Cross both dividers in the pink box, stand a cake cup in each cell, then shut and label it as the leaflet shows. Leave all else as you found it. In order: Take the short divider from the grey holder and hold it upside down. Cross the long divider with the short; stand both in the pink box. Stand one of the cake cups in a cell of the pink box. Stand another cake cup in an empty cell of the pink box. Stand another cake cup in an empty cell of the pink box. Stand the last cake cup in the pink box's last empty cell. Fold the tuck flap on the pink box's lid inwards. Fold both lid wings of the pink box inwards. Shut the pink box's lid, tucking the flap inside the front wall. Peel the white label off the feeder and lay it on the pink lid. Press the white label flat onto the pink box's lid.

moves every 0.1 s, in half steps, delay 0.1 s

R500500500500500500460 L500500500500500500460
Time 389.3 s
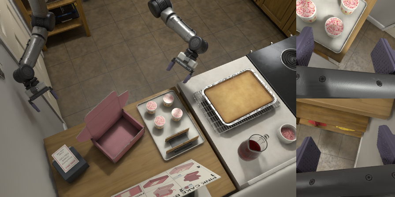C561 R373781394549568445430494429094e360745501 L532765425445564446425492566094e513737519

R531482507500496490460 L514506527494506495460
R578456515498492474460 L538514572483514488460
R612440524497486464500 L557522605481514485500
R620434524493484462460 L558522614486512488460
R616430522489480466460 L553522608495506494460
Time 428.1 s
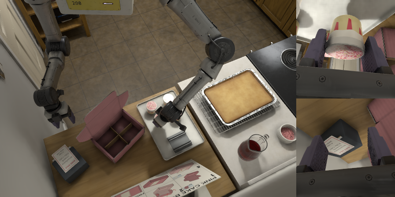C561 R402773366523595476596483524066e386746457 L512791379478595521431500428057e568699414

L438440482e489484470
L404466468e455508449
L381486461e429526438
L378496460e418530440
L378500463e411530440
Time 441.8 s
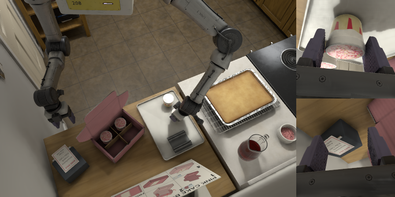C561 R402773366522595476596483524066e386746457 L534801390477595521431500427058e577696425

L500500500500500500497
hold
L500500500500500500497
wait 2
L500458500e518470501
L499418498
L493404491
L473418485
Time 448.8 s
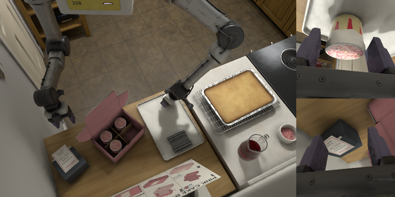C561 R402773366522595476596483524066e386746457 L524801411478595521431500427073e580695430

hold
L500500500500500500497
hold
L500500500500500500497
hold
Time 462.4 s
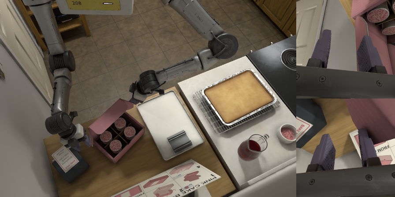C561 R429768338538591482590469532040e399736426 L479768396459591507485500401044e572698418

R526504505505492486500 L481500485498448501500
R525504506503492488500 L473502491498434501500
R524504504503492488500 L471500489498430501500
R518504504503492490500 L475502487500426500500
R512504503501492494500 L477502487500420500500
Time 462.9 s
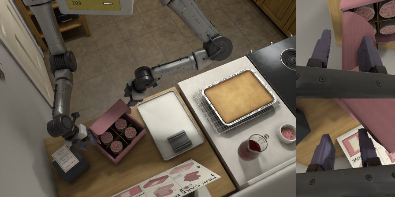C561 R435769339549586489583458537040e401736425 L474768392460591486534500406045e569706422

R508504504502494496500 L482504486500418500500
R507504502502494496500 L483506485498418501500
R508508497 L488508481498418501500e447560526
R509510493500498500500 L494510479501422502500e448552520
R513512490500498500500 L504510476505448509500e477524516
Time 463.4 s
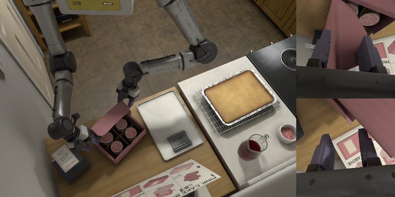C561 R437771339553585492579455541040e401735424 L470769388480591463589501454045e558722431

R514514489 L513512475508478519500
R517520487500498500500 L522516476507494522500
R519526482 L523522477505500519497
R518534484 L519528482505500519500
R517540489 L521532484507500515511
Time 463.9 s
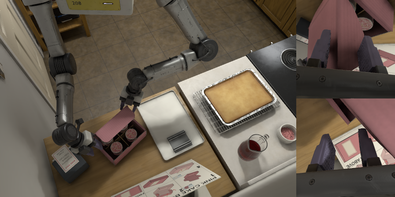C561 R441774334553585494579454541040e403731419 L474773382472589464594518471046e559722434

R516534488 L516530488510500513500
R512530486 L516526488512500506527
R505524486 L517522489515502493500
R499516488 L523520490515504481540
R490506487 L523516490516508472500
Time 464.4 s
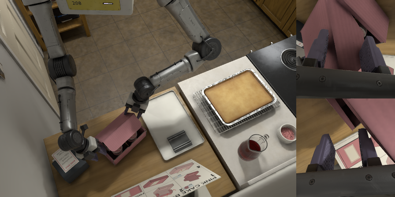C561 R444783331553585493578454542040e404728413 L478779379468591473593525473057e562720433

R483500488 L522514493517508469500
R481496489 L521508494516508465500
R483494491 L519502495515506463500
R489496493 L512500496509504475500
L509502498504502489500
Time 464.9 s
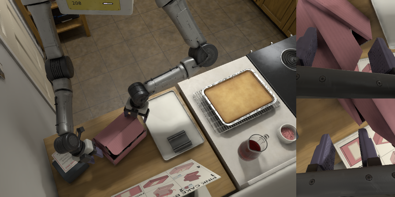C561 R440782328553585493579455542040e402726411 L483780377493599486595502469084e557719424

L506502501
hold
R500500500500500500484 L501502502500500497506
R488494504496516505500 L502498499497502487500
R467484513491544512500 L505492494495506471500
R450480524488564514500 L507490492494510459509
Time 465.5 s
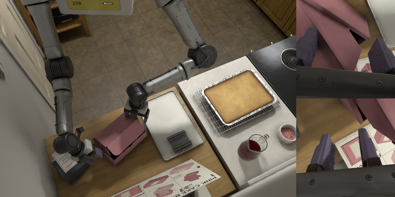C561 R439782328551585490581456539040e402728412 L483780376498599486595498468084e555719422

R443478524484570515500e502552600 L505490491493510455500e460502458
R440478521480572513500e490544591 L504490492492508453500e454502457
R439480522475572507500e492536590 L504490492490508452500
R439482522468570502500e506528592 L501492489495516458500
R439486522462568497500e506524592 L499496483505534471500
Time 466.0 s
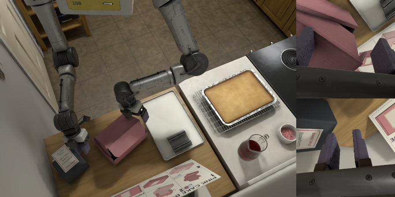C561 R424776334523585453594468489024e401740437 L484776374533592478584460463093e545720412

R439488522457562490500e510518591 L497498477514550479500
R437490523451554482500e505512588 L493498475518556481500
R439494522446544473500e504508583 L494502479523546490500
R439498522443534466500e498506575 L499512486530526509500
R441504525444520457500 L504520492538510523496
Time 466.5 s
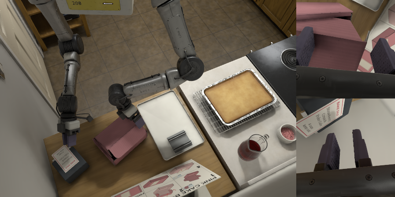C561 R408773340497557418573446460024e403745460 L483775369540588473554454430093e541715404

R444508526448504449500 L507522492542504528500
R444512523457488445500 L504518495537504525489
R452516522471476444500 L499512498525502516500
R456522522484466444500 L497508500516500511487
R462526522496458442500e297452447 L495508504512500509500
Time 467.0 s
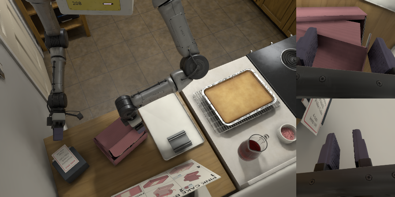C561 R394775347514518403537408488024e377746470 L483779367520598501555490417082e544713404

R462526519505458451500e333442435 L498506504511498507500
R475518514506474472500e406458454 L496508508511498507500
R494508505503490490500e467484480 L496508508509500505500
R506502501e496498495
L500502503
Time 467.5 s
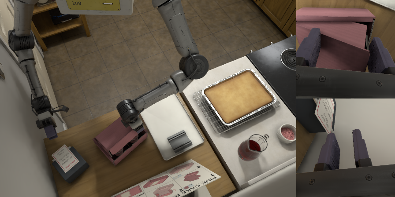C561 R387780351543508410506400494024e344736460 L482781368513599511556501417074e544713404

hold
hold
hold
L500504500501500502500
L503506498504500502500
L505508496505500504500
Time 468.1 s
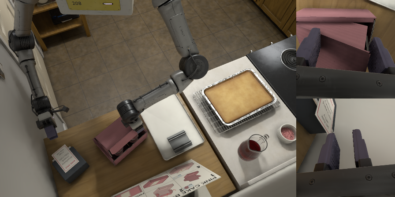C561 R387780351543508410506400494024e344737460 L482781369513598512556502417074e544714404

L505510494505500504500
L505512494504500502503
L505512494504500502500
L505512496505500504500
L505514496505500504500
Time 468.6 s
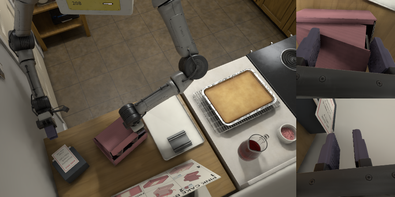C561 R387780351543508410506400494024e344737460 L483783367510598516555508417078e543714404

L505512496505500504500
L505512496504500502500
L505512496504500502500
L505514496504500502503
L506512495501500502507
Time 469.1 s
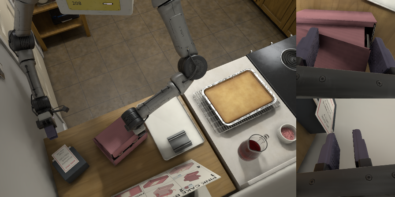C561 R387780351543508410506400494024e344737460 L484786367506597522555515418079e543714404

L505506494498500497500
L507504492492500493511
L508508494488498491500
L506512498488494491504
L507514499491492492500
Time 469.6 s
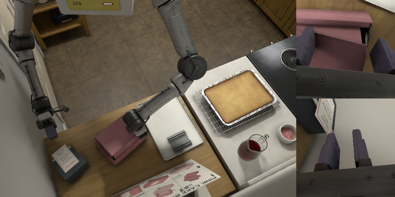C561 R387780351543508410506400494024e344737460 L485787365507598519556512418090e542715404

L504514499
L504516499499496498500
L504514499499494498500
L503514500
L502514499498498497500
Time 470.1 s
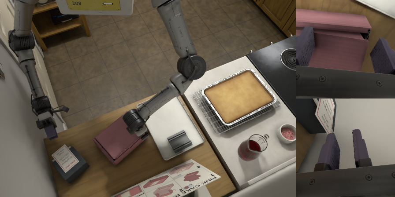C561 R387780351543508410506400494024e344737460 L486790365509598516560508421092e542716405

L502514499496500495500
L502512499
hold
hold
R504524489 L502486499
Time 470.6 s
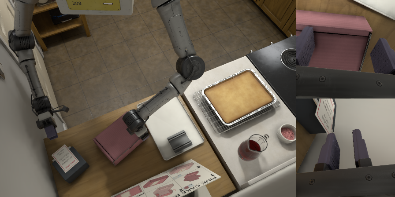C561 R387780351543508410506400494024e344737460 L486792365510598515561506421092e541717405

R510546477 L502462499497500500495
R517552469 L502444499
R515544468 L500444500495498506495
R514530469 L495460504488494520500
R517514467503498500495 L496476505479490534495e558488539
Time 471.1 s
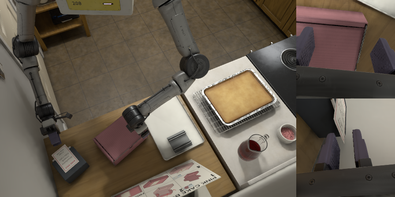C561 R390790345543507410506400495024e351738450 L486783365508599513561505421089e546714405

R517504469 L496484508473486541495
R512502473500500500495 L496486508470486543495
R507502487 L495488509472486545495
R503500498500500500495 L496488508472488542495
L498490504482492526495
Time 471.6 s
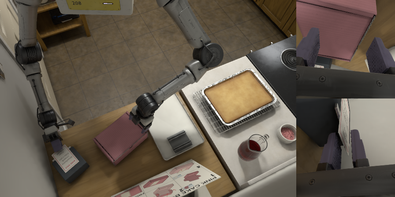C561 R393792338544508410506400494019e356738442 L485778367473596489567511427077e561712419

R497500500500500500495 L498496501493498511495
L499500498500500503495
R500500500500500500495 L500502500500500500495
L500500500500500500495
R500500500 L498500501500500500495
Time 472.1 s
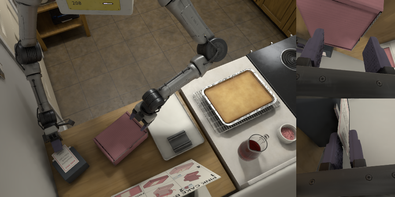C561 R393792338544508410506400494014e356738442 L485777367462591481568513428064e565712424

R499500498500500500497 L500500500500500500495
L500500500500500500495
R500500500500500500497 L500500500500500500495
L500500500500500500495
L500500500500500500495
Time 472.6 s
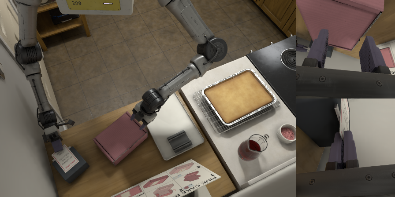C561 R393791338544508410506400494000e356738442 L485777367462590481568513428052e565712424

L500500500500500500495
L500500500500500500495
L500500500500500500495
L500500500500500500495
L500500500500500500495
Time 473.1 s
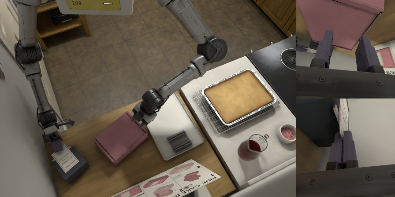C561 R393791338544507410505400494000e356738442 L485777367462590481568513428039e565712424

L500500500500500500495
L500500500500500500495
L500500500500500500495
L500500500500500500495
L502500499500500500495
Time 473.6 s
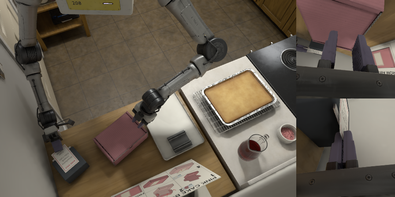C561 R393791338544507410505400494000e356738442 L485777367462590481568513428027e565712424

L502500499500500500495
L500500500500500500495
L500500500500500500495
L500500500500500500495
L500500500500500500495
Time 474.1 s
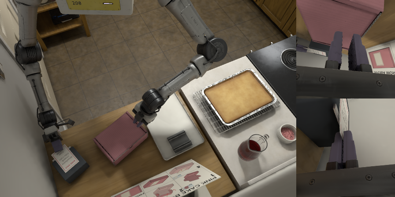C561 R393791338544507410505400494000e356738442 L485777367462590481568513428014e565712424

hold
R500502500
R496494508
R490482520
R483458533
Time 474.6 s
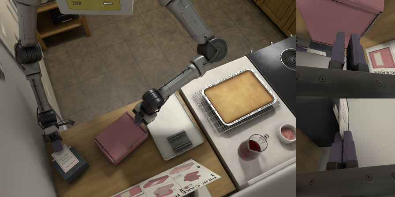C561 R393791338544507410505400494000e355738443 L485777367462590481568513428008e565712424

R481436538 L498500501500500500503
R498430537 L500500500500500500503
R522442538 L500500500500500500503
R562464538 L503500500500500500503
R594486533 L502500499500500500497
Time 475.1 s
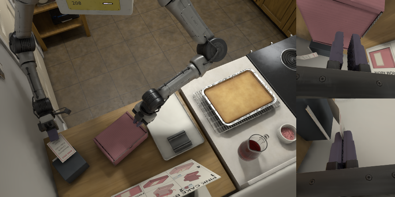C561 R392777348544508410506400494000e346737458 L485777367462590481568514428011e565712424

R614498533
R617500533
R613500534
R610500531500498500500
R605500530
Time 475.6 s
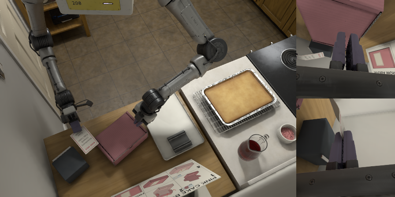C561 R420775357543508410506400494000e366744468 L485777367462590481568514428006e565712424

R599500530500500500500
R596502529500502500500
R595502528
R594500526500502500500 L500500500500500500503
R589502527 L500500500500500500503
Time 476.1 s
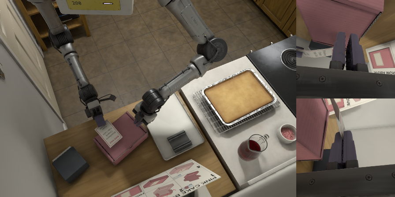C561 R446775364543508410506400494000e390746474 L485777367462590481568514428006e565712424

R569514520 L500500500500500500503
R536530510
R512526503
R504512502
hold
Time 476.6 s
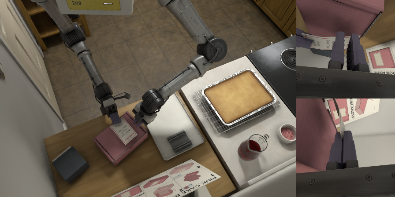C561 R461779368542508410506400494000e403744475 L485777367462590481568514428009e565712424

hold
L500500500500500500503
L501500502500500500503
L500500500500500500503
L500500500500500500497
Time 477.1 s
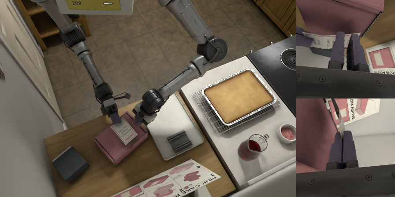C561 R461780368543508410506400494000e403744475 L485777367462590481568514428011e565712424

hold
hold
hold
hold
R500510500 L480510480
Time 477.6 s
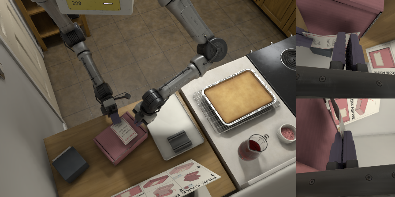C561 R461780368543508410506400494000e403744475 L485777367462590481568514428006e565712424

R498522501e506500495 L457520460
R496524501e506500495 L444524450
R498520501e502500493 L449522454
R498514501e499500493 L456524456499500498503
R498510501e499500496 L459526461499500498503
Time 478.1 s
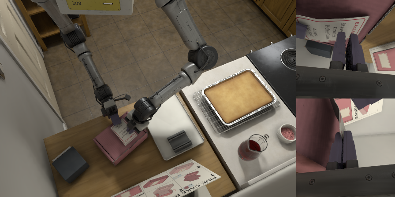C561 R461784369543508410506400494000e404744473 L475781358462590481568514428006e554717417

R498508501e498502497 L474534477500500500503
R500508503 L491538492500500500503
R500506503 L500536500
L500530500
L500518500
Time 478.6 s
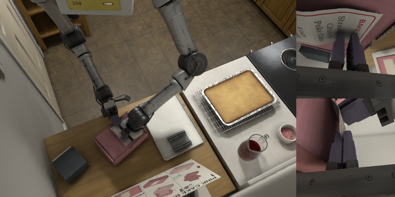C561 R461786369543508410506400494000e403745473 L469790353462591481568513428008e544721413

R500500500500500500516
hold
hold
hold
L500514500500500500503
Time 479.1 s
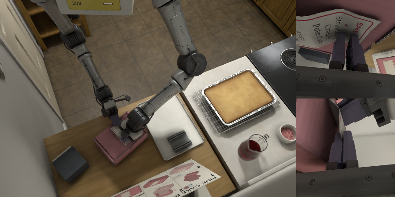C561 R461786369543508410506400494000e403745472 L469791353462591481568513428007e544721413

L500514500500500500503
R497500502 L500514500500500500503
R490500510 L500514500498500501503
R479500522
R464500535
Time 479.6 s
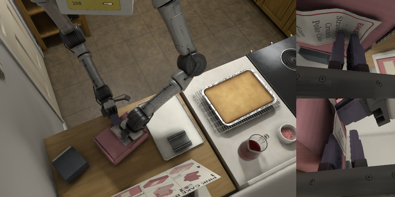C561 R460786370543508410506400494017e403745473 L469791353462591481568513428008e544721413

R454500546 L500514500500500500500
R469500532
L500514500500500500503
L502514499500500500503
L502514499498500501497
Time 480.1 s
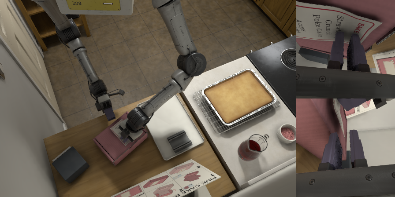C561 R453786377543508410506400494016e396745481 L469791353462591482568514428010e544721413

hold
hold
hold
hold
L498512504500500500503
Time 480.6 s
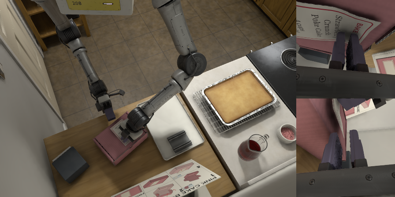C561 R453786377543508410506400494016e396745481 L470791353462591481568513428004e544721413

R492500506500500500540 L498510504
R471500531500500500540 L498494504
R446500557500500500540 L495480506
R429502575500500500540 L484476515
R433500570500500500540 L474482525
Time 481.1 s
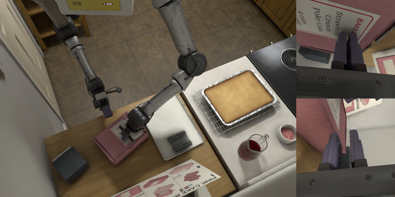C561 R447786383543508410506400494019e391744487 L469789353462591481568513428003e545721413

R458500543500500500540 L469494535
R485500514500500500540 L470506533
R502500499500500500540 L484522518
R503502498500500500539 L492532506
R500502500 L497524502
